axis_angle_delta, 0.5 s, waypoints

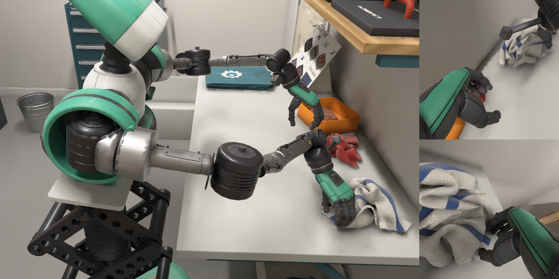R 641 -59 824, 1 -2 -100, 66 -75 2, 37, tips 15 21 124, 21 72 126, 4 73 125, -13 73 122, -28 75 109. L 582 207 963, 1 1 -100, -94 34 -1, 45, tips 15 -16 124, 21 -77 125, 4 -77 125, -12 -77 121, -28 -80 109. Base. Camera 291 -841 1520, -1 86 -51, 100 2 2

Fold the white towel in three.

right position: 0.0 0.0 -1.6; rotation: -0.01 0.10 0.99 0.8; gripper: 3.7; thumb: 0.0 0.0 0.0; index: 0.0 0.0 0.0; middle: 0.0 -0.1 -0.1; ring: 0.0 0.0 0.0; little: 0.0 0.0 0.0
left position: 0.1 0.1 0.0; gripper: 4.6; thumb: -0.1 -0.1 0.1; index: 0.0 -0.1 0.0; middle: 0.0 -0.1 -0.1; ring: 0.0 0.0 0.0; little: 0.1 0.0 0.0
base: 0.0 0.0 0.0
